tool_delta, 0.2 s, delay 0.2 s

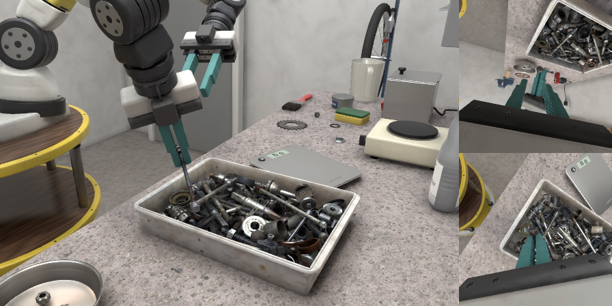R -84 266 601, 16 94 32, 95 -23 21, 6. L -70 180 733, -24 54 -80, 95 -5 -31, 37. Camera 403, 0 40 92, 100 0 0

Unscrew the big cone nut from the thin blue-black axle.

R526502491484508531495 L500501524500500530500
